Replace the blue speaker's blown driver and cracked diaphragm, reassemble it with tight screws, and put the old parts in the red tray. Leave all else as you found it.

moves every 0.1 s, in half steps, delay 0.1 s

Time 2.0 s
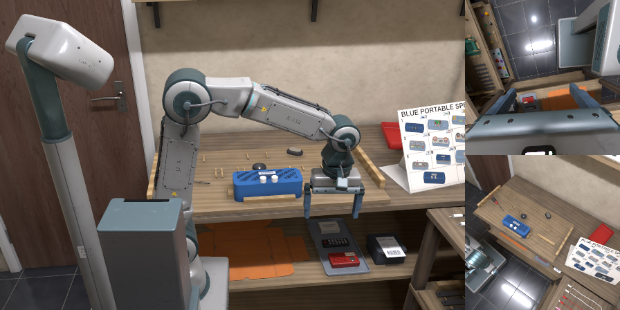C530 R557660441500600500400500502110e473573434

hold
B500500502
B499500508
B497500517
B495500527
B494500535
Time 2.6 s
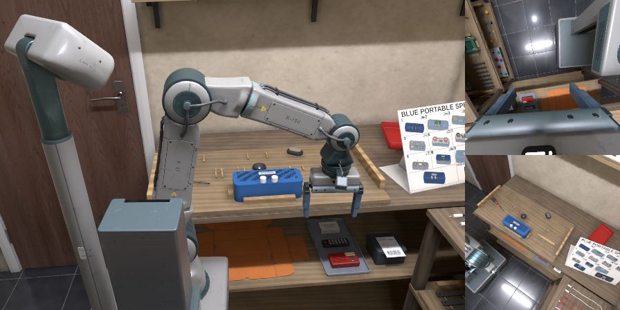C530 R556660443500600500400500500110e473573434

R499500502 B493500542
B492500548
B491500555
B490499561
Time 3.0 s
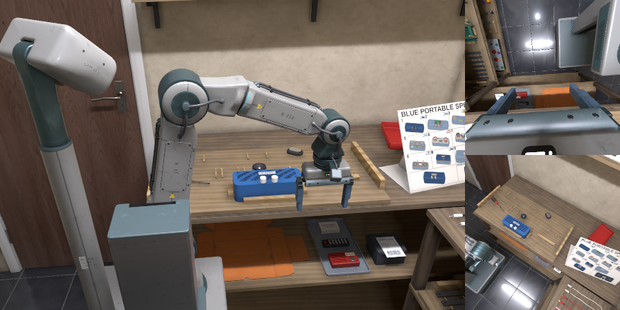C530 R552660453500600500401500486110e470573432

B489499567
B488499571
B488499575
R499500502 B487499579
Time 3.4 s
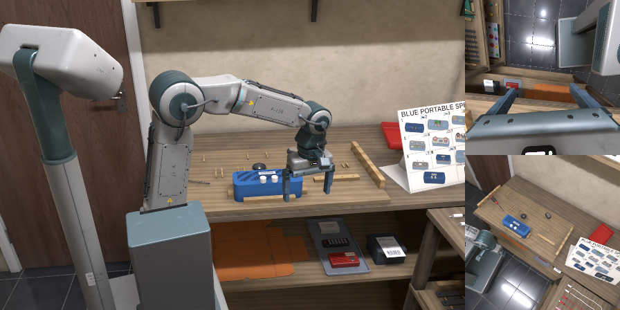C530 R543660467500600500406500466110e467573430

B487499581
R500500500 B486499583
B486499584
B486499584
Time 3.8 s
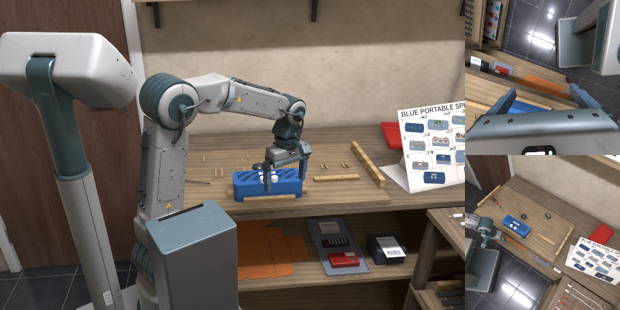C530 R530660479500600500415500447110e465573427

B486499583
B487499581
B487499578
B488499574
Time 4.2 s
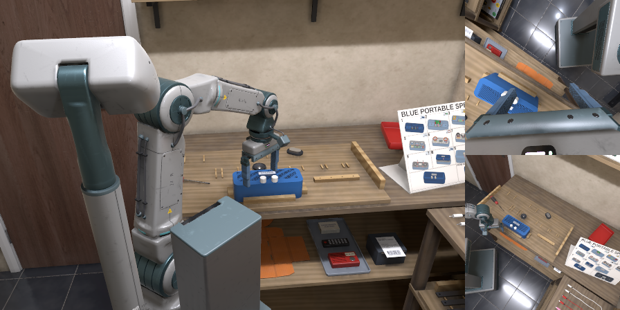C530 R513660489500600500431500428110e462573422

B488499570
B489499565
B490499560
B491499553
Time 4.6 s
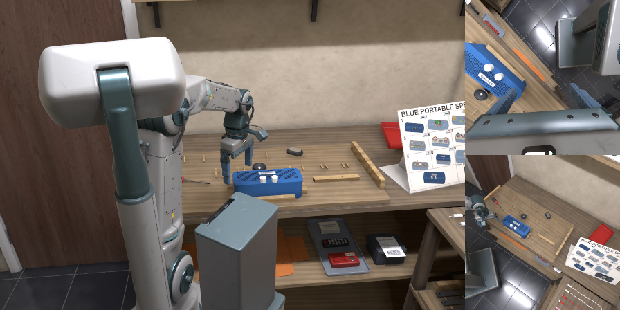C530 R497660494500600500448500415110e461573418

B492499546
R503500499 B494499538
B495499531
B496499523
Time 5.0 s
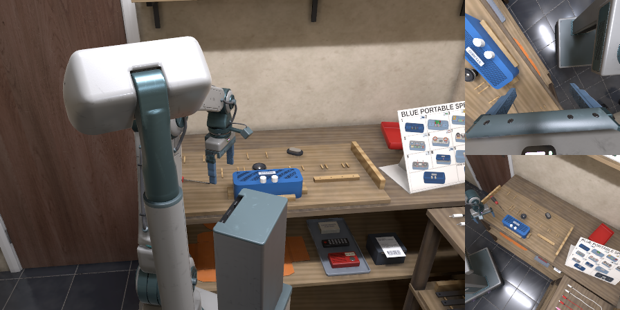C530 R486660496500600500461500408110e461573416

B497499515
hold
R500500500 B498499497
B495499487
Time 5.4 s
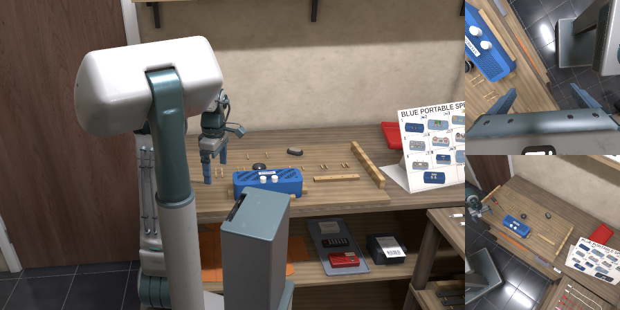C530 R482660496500600500465500406110e462573415

B489500475
R503500499 B484500462
B479500452
B475501443
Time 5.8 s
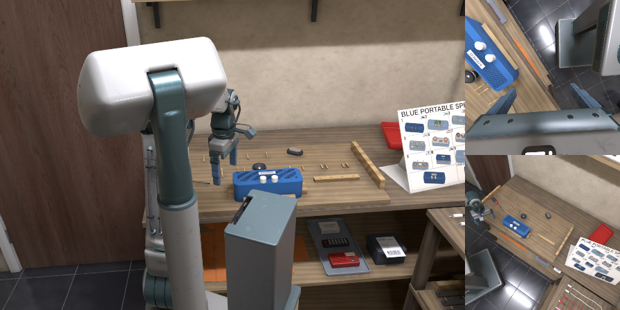C530 R492660494500600500460500408110e467573414

B472501434
R503500499 B469502426
B466502421
B464503417
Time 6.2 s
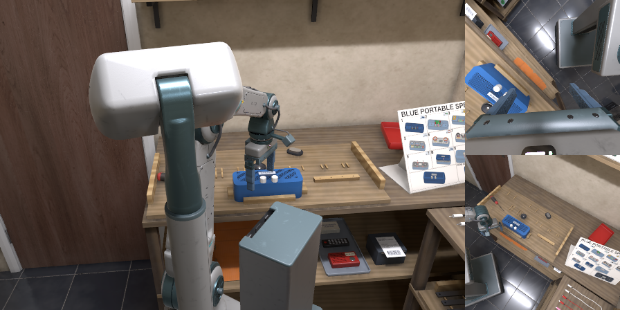C530 R524660482500600500442500418110e485573408

R501498498 B463503415
B462503414
B462503416
B463504418
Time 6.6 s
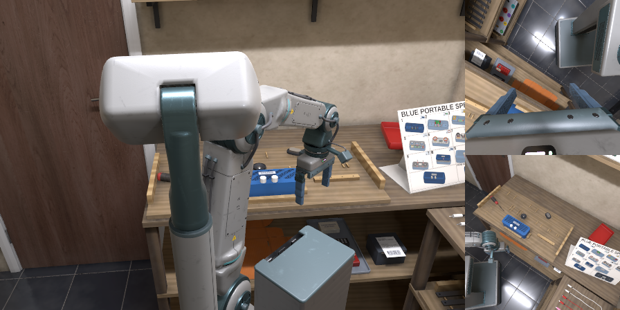C530 R558660460500600500425500434110e503573397

B465503422
B468503429
B471503437
B474503444
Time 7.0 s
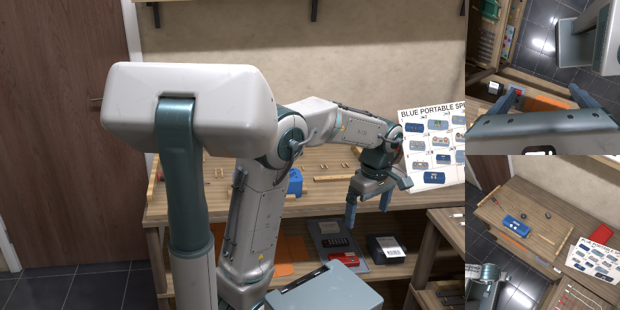C530 R584660432500600500412500453110e516573384

R499500502 B478502455
B483502466
B488502476
R499500502 B493501486
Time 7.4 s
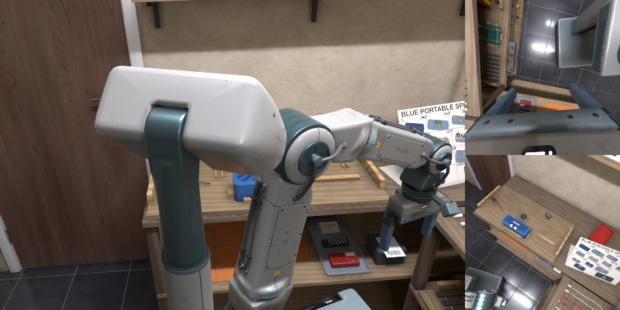C530 R597660414500600500406500465110e522573376

R499500502 B499501495
R498500503 B507501497
B518501492
B530501485
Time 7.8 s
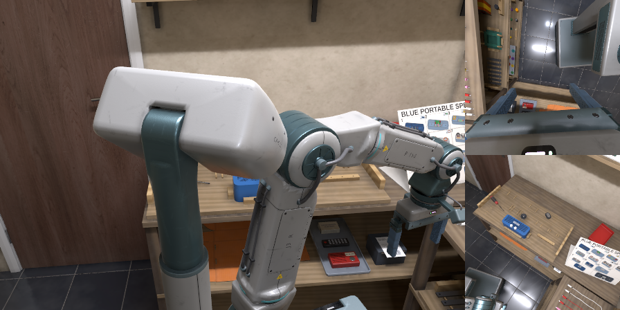C530 R597660413500600500406500466110e522573376

B541500477
R500500500 B550500472
B557499469
B562499468
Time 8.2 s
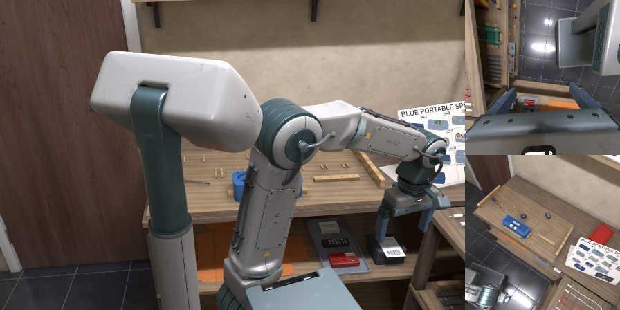C530 R594660425500600500405500470110e517573392

B565498466
B566498466
B565497467
B562497470
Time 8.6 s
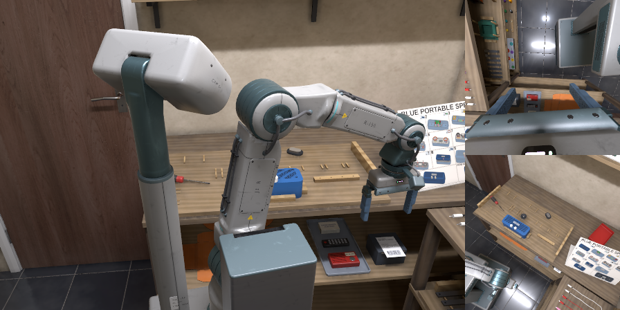C530 R592660444500600500402500479110e512573417

B557498473
B550498478
B542498481
B532498486
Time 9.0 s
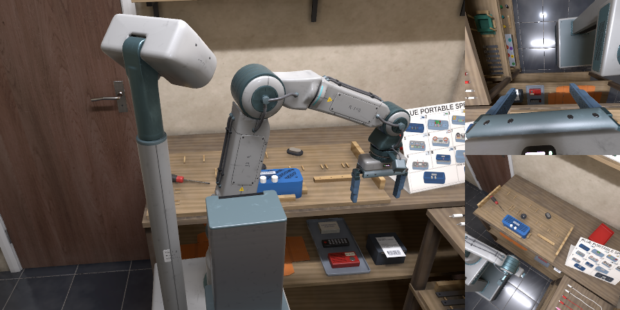C530 R591660461500600500401500487110e509573441

R500500500 B520499493
B508499499
hold
hold
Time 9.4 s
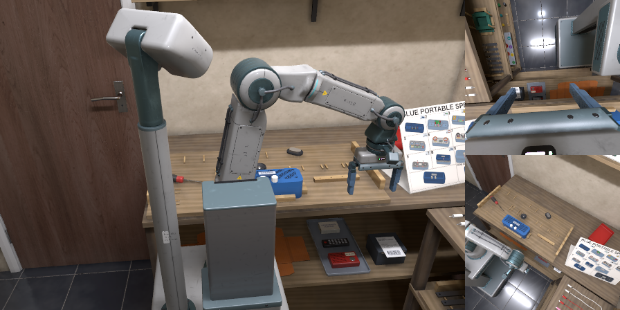C530 R591660468500600500401500490110e509573450

hold
hold
hold
R478490519500482500500 B500500500
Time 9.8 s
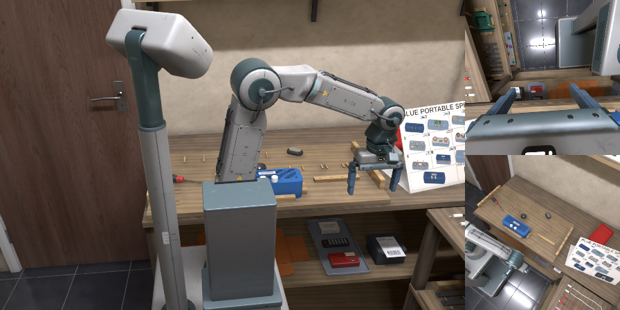C530 R591660468500600500401500490110e509573450

R454482539500464500490
R434488557500450500500
R425500567500442500481
R420508571500438500500
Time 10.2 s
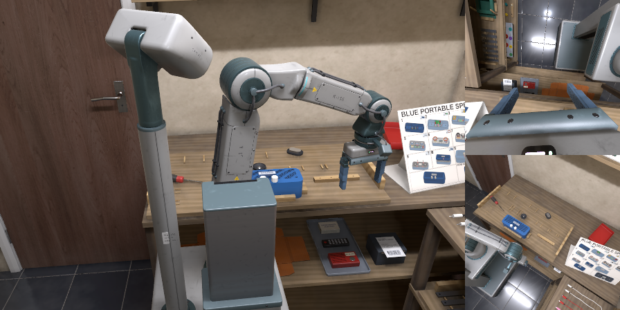C530 R580658477500600500408500461085e500572448

R418510570500436500481
R420514571500436500500
R421516572502436501482
R421518569501438503500
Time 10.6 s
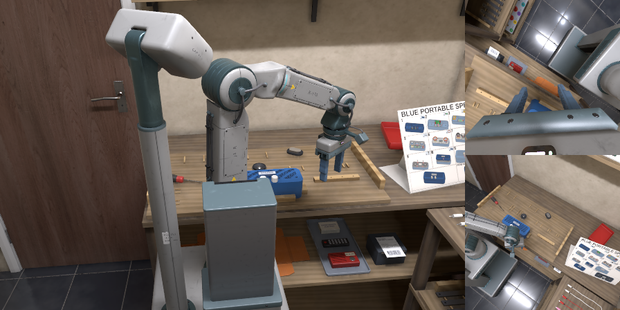C530 R563661493501600500436500423048e493572446

R421520569499438502493
R421520569500438500500
R421522569502438501500
R422524568502442501500
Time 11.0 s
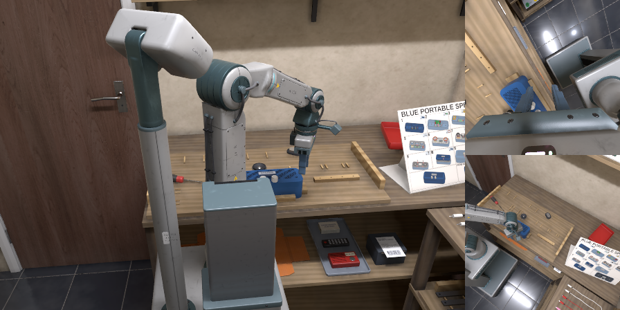C530 R548664506500600499473499404037e492572446

R425526567502450501500
R436526558500470500500
R451526544500490500500
R473516525
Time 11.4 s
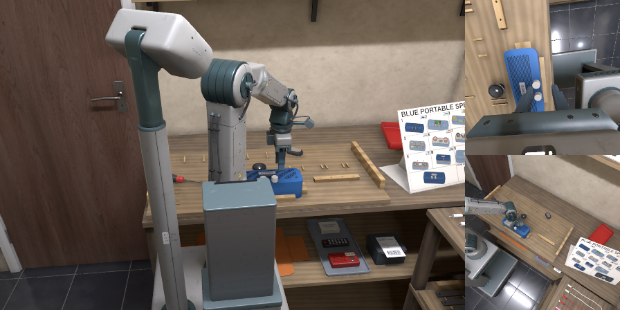C530 R532670520501600499508499400037e494572450

hold
R500500500502500501500
hold
hold
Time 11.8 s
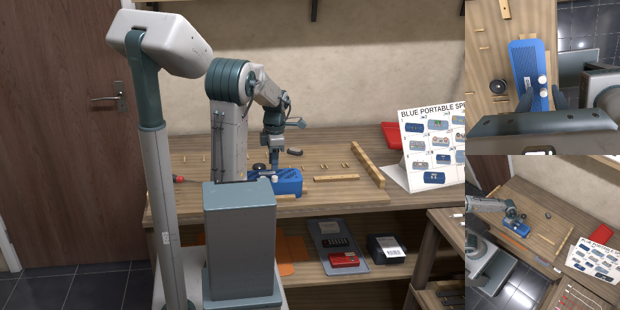C530 R528672523500600500509500400037e495572452

R506522502
R511546502
R509550501
R503540499
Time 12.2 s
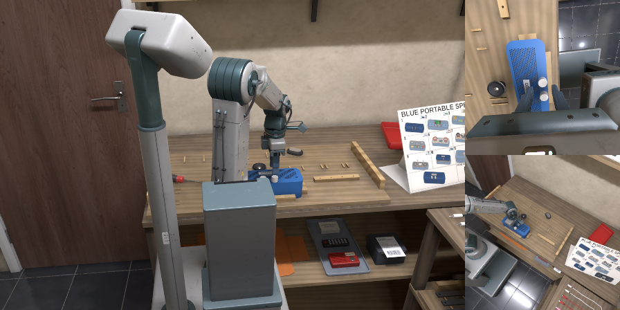C530 R529677523500600500509500400037e497572455

R500530500
R500526500
R501518498
R501508498
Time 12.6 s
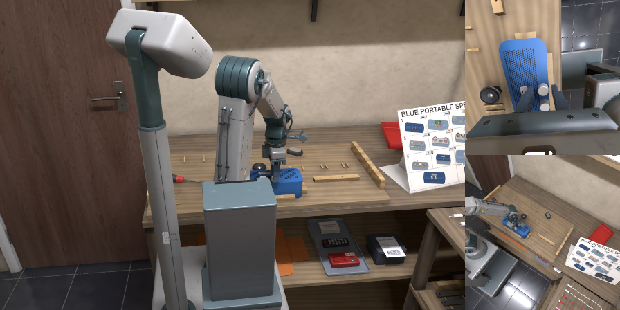C530 R530685523500600500509500400037e501573459

R502502501
hold
hold
R500500500500500500463
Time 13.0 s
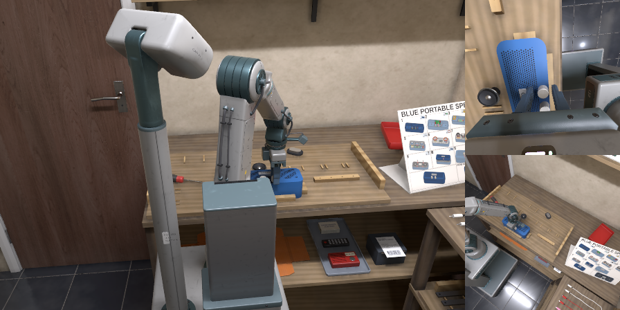C530 R530686523500600500509500400037e501573459

hold
hold
hold
hold
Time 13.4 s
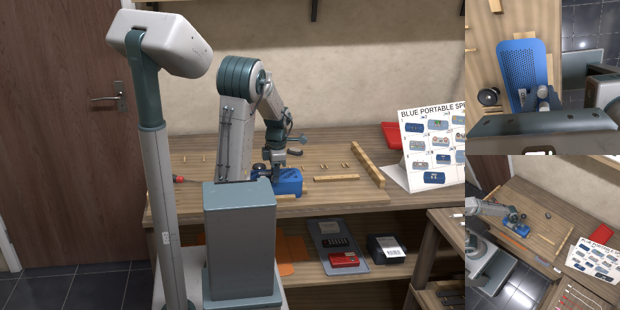C530 R530686523500600500509500400021e501573459

hold
R500486500
R500474500
R500478500
hold
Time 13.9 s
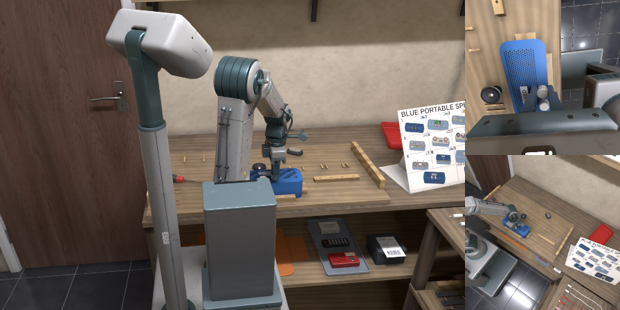C530 R530682523500600500509500400021e499573457

hold
hold
R508484520
R517470546
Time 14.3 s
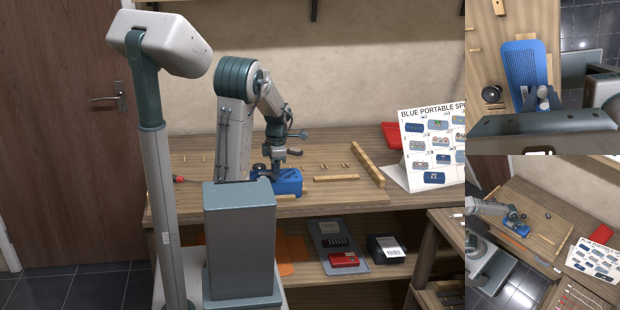C530 R530682524500600500509500400021e500573457

R527480574
R532500595e560522568
R534520603
R534534599
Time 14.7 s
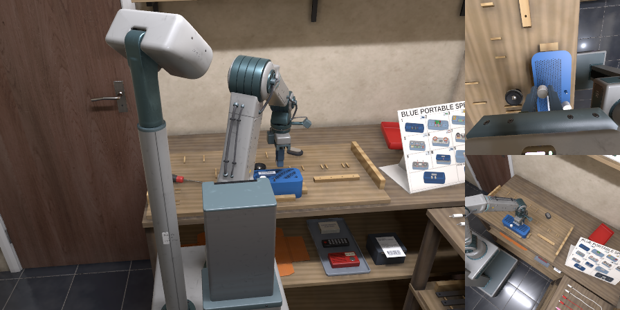C530 R537680544500600499509499400021e511577471

R529552588
R525568573
R517576546
R508576520
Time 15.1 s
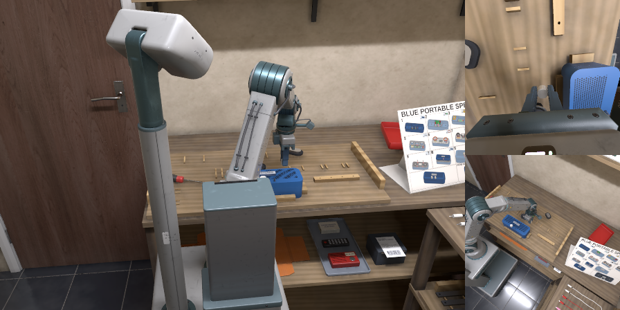C530 R542692558500600499509499400021e520585485

R501562506
R499542502
R500520500
R501506498
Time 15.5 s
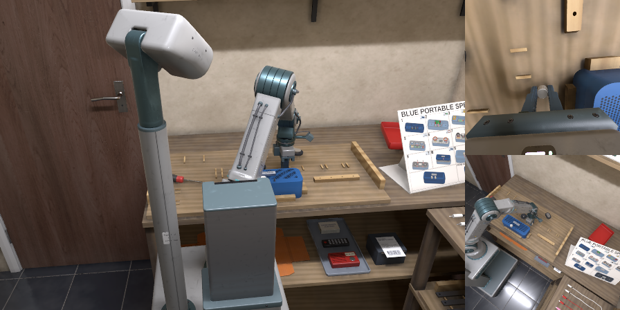C530 R543703560500600500509500400021e524590492

hold
hold
R500500500500500500516
hold
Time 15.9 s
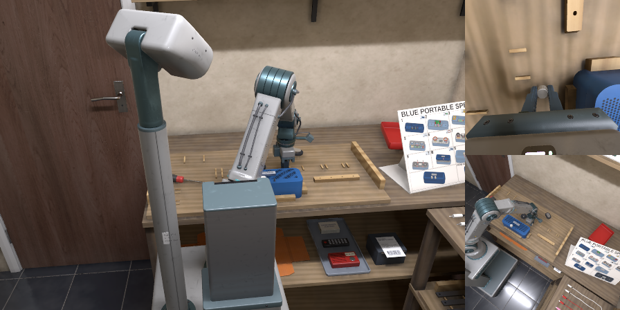C530 R543704560500600500509500400030e524590492

hold
hold
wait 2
R498470499
R498438496
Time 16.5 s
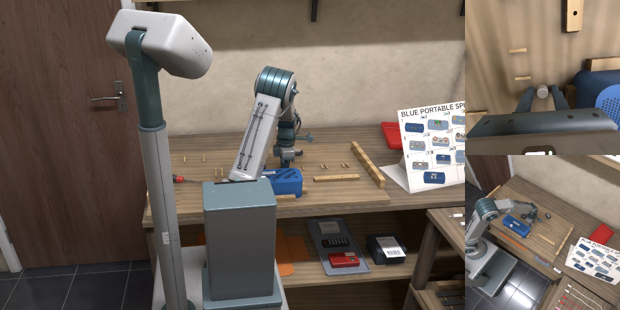C530 R543701560500600500509500400037e524589491

R491418484
R482414470
R470420452
R461434437
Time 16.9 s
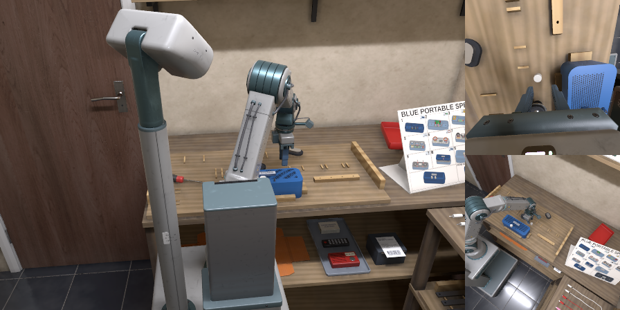C530 R539683553500600500509500400037e516581479

R456450426
R451462420
R447472415
R448484416
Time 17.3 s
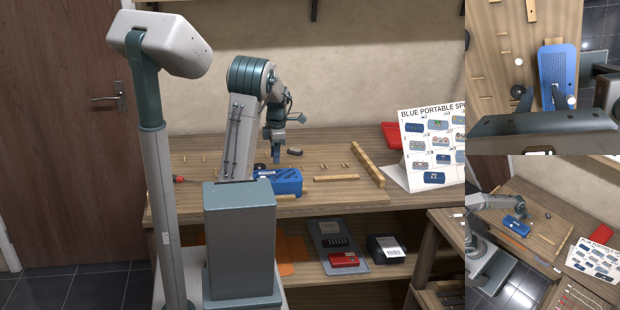C530 R530675539500600501509501400037e507575467

R453500424
R459514436
R475532459
R491546482
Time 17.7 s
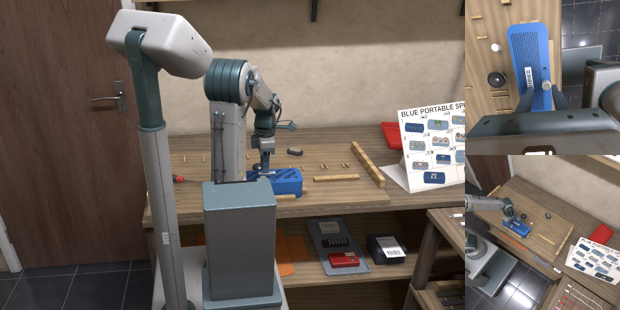C530 R520676524500600501509501400037e494572452

R499546497
R500536500
R500522500
R500512500
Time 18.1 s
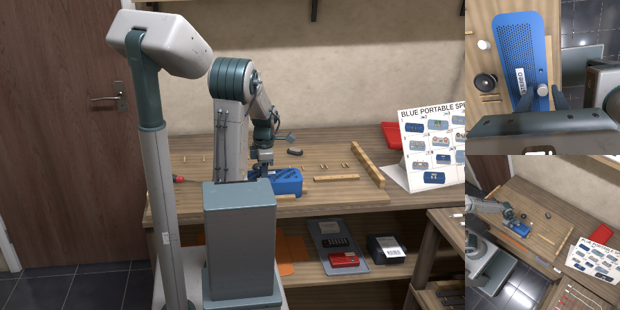C530 R520684522500600500509500400037e496573455

hold
hold
R500500500500500500463
hold
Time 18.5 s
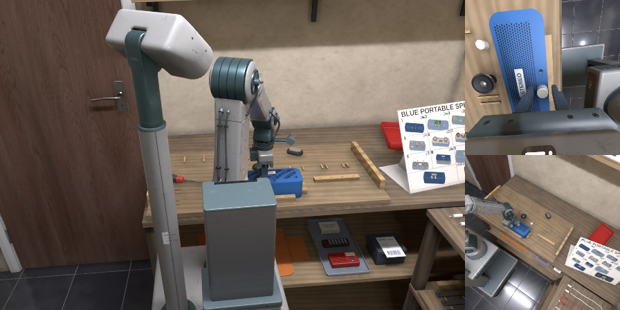C530 R520685522500600500509500400037e497573456

hold
hold
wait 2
R500486500
R500474500
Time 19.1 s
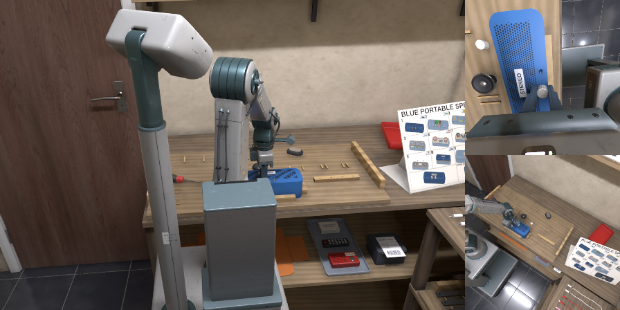C530 R520685522500600500509500400021e497573456

R500478500
hold
hold
hold
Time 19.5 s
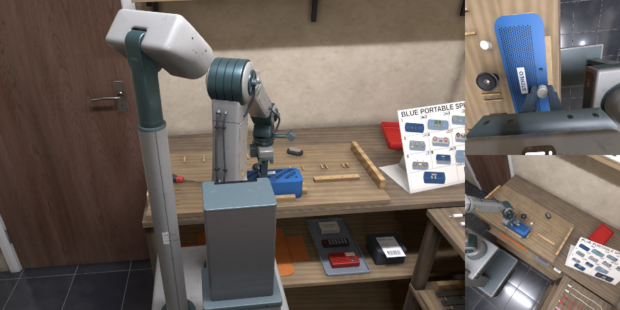C530 R520682522500600500509500400021e496572454

R507486525
R515476552
R520484577
R524496592
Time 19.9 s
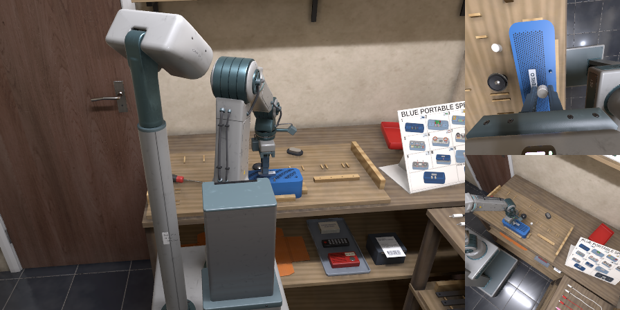C530 R522679532500600500509500400021e500573460

R529508600
R529516600
R527526599
R524536592
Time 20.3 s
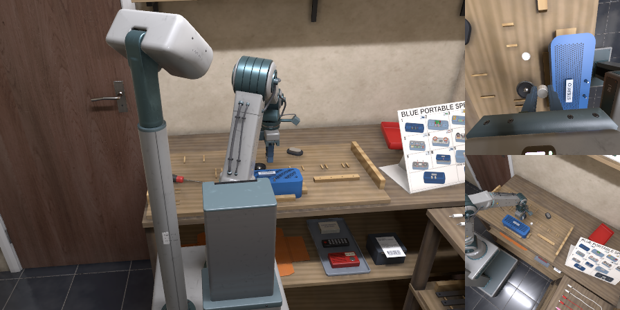C530 R528682554500600499509499400021e512580479

R521550575
R515560556
R508566530
R503568509
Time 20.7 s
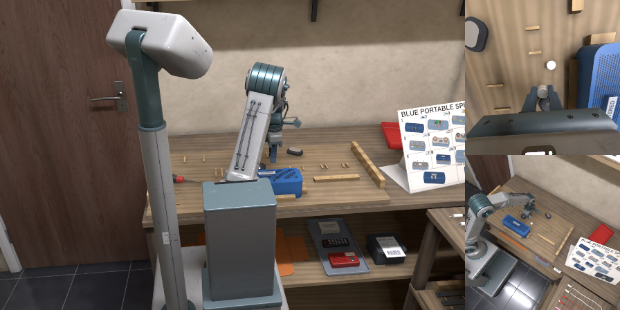C530 R532695566500600499509499400021e519588493

R500556500
R500538500
R502518501
R501506498
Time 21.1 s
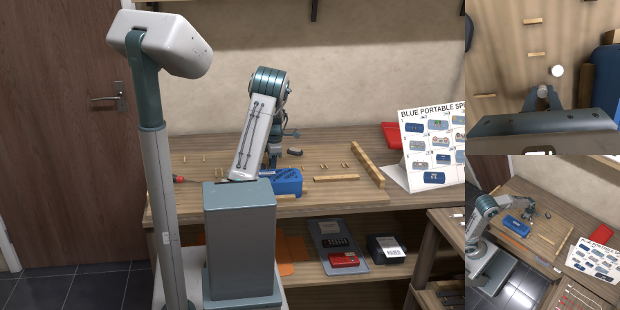C530 R532703566500600500509500400021e520591496

hold
hold
R500500500500500500516
hold
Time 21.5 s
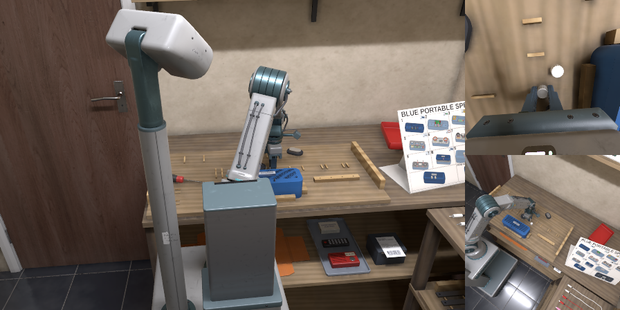C530 R532704566500600500509500400027e520591496

hold
hold
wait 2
R500466500
R499430497
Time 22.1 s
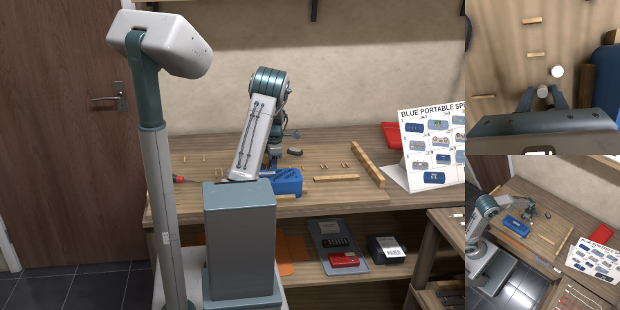C530 R532701566500600500509500400037e520590495

R495412479
R490416462500500500534
R484430438
R482446420500500500540
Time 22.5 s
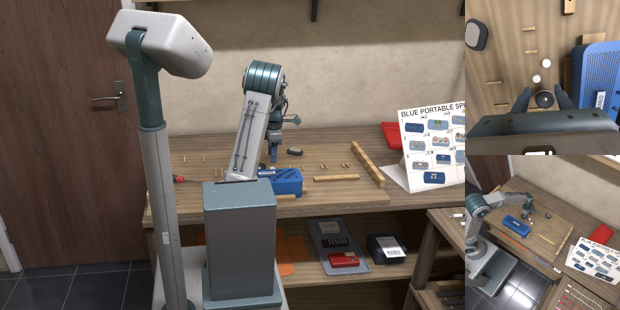C530 R531685561500600501509501400064e516584486

R481464412499500502536
R479478410499500502521
R479496410
R481510414
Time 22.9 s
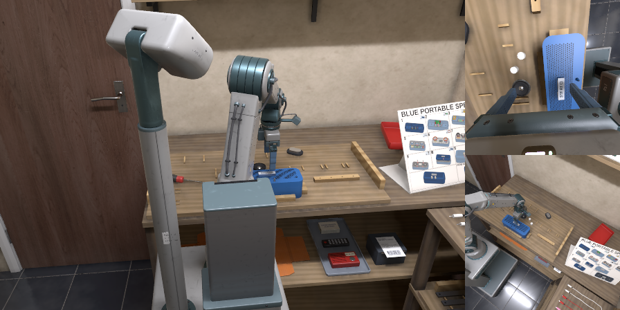C530 R526678539500600501509501400110e504575465

R489530442
R496546473
R499550494
R498542499
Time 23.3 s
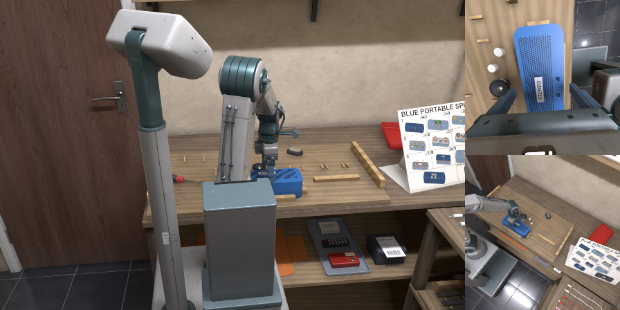C530 R524686531500600500509500400110e503574463

R498526499
R500512500
hold
hold
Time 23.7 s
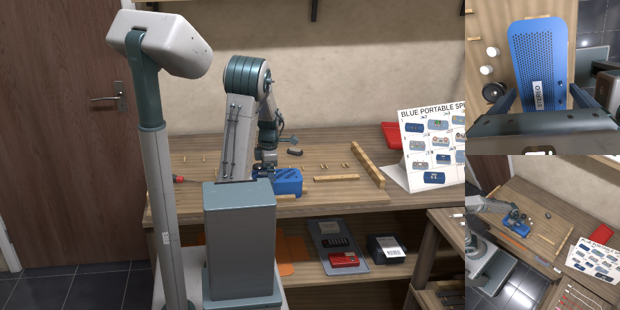C530 R524690531500600500509500400110e505575465

R500500500498500499460
R500500500498500499460
R500500500500500500460
R502500501500500500490
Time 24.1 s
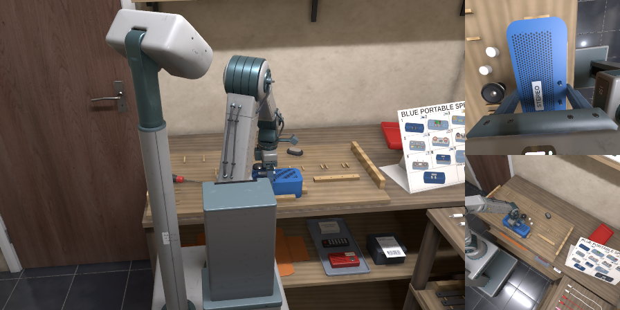C530 R524690531500600500509500400089e505575466

R502500501500500500490
R502500501502500501490
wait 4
R500500500500504500500
R500498500500508500500
R500498500500510500500
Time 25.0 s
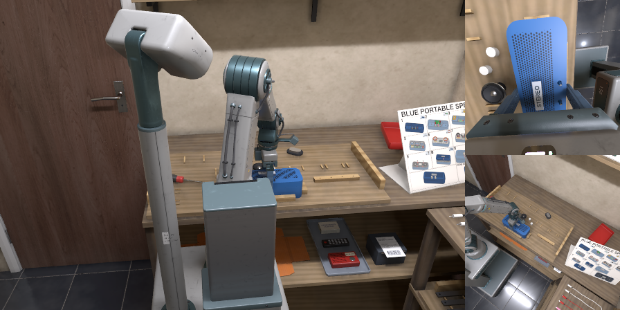C530 R524690531500600500508500400089e505575466

R501496503500512500500
R501494503
R501490503
R501490503
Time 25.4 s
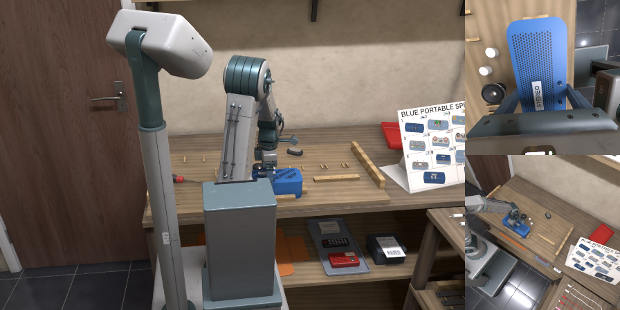C530 R524689531500600499506499400089e504575465

R502490501
R501490503502504501500
R501492503502500501500
R500494500500496500500
